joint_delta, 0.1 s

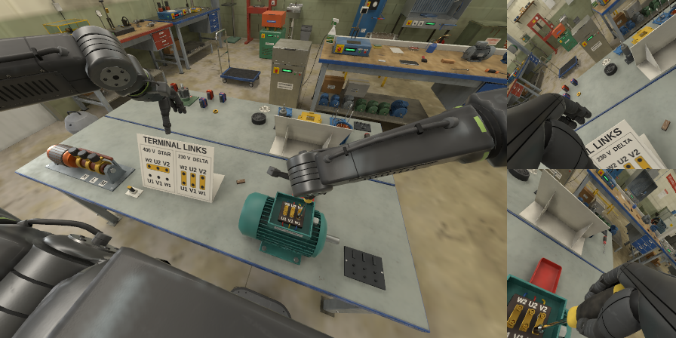R joints 119 12 -121 124 73 -80 130, 420 -36 390, -4 -7 -100, 95 -32 -1, 22, tips 12 28 104, 18 61 105, 4 65 104, -10 59 102, -23 60 92. L joints 8 109 4 125 83 -64 53, 443 369 528, 0 0 -100, -98 -21 0, 81, tips 13 10 103, 18 -89 104, 3 -90 105, -11 -90 102, -24 -88 86. Torso joints 937. Base. Camera 127 26 803, 61 21 -77, 33 -94 0

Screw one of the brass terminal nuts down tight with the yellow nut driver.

R505473499470551483548485t505525489i499484496m500492498l500501500 L503498498499500499498500 B500500500
